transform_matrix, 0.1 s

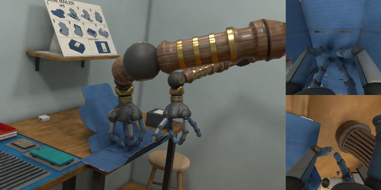R 558 -157 816, -21 11 -97, -87 42 24, 10, tips 0 -14 179, 140 0 161, 0 15 179, -142 2 159. L 694 55 823, -17 -6 -98, 72 67 -17, 37, tips 0 27 176, 29 0 179, 1 -30 179, -23 0 178. Base. Camera 78 1113 1309, 47 -86 -21, -86 -50 11
right matrix: -0.438 -0.874 -0.212 0.558 -0.899 0.424 0.108 -0.157 -0.005 0.238 -0.971 0.816; gripper: 0.010; thumb: 0.000 -0.014 0.179; index: 0.140 0.000 0.161; middle: 0.000 0.015 0.179; ring: -0.142 0.002 0.159
left matrix: -0.670 0.722 -0.173 0.694 0.738 0.672 -0.057 0.055 0.075 -0.166 -0.983 0.823; gripper: 0.037; thumb: 0.000 0.027 0.176; index: 0.029 0.000 0.179; middle: 0.001 -0.030 0.179; ring: -0.023 0.000 0.178
base: 0.000 0.000 0.000

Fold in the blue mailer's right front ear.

right matrix: -0.436 -0.874 -0.214 0.558 -0.900 0.423 0.108 -0.157 -0.004 0.240 -0.971 0.815; index: 0.140 0.000 0.160; ring: -0.136 0.002 0.162
left matrix: -0.672 0.716 -0.189 0.691 0.735 0.675 -0.059 0.058 0.086 -0.178 -0.980 0.814; gripper: 0.043; thumb: 0.000 0.031 0.182; index: 0.030 0.000 0.179; middle: 0.000 -0.031 0.179; ring: -0.031 0.004 0.178
